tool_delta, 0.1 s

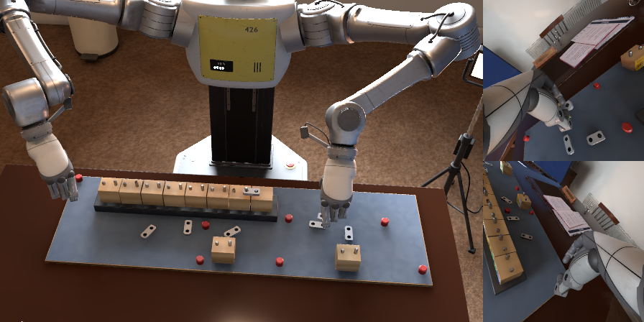R -392 979 833, 0 100 0, 51 0 -86, 14, tips 16 29 122, 18 72 124, 7 47 80, -11 44 71. L 199 1005 779, 0 100 -5, 13 5 99, 4, tips 17 -36 122, 18 -65 124, 7 -47 69, -11 -45 61. Base. Camera 1116, 0 72 69, 100 -1 0

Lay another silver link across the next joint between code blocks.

R500500500500500500501t500500500i500500500m500500500r500500499 L551515494499500499496t500493498i501507498m500499498r500499499 B500500500
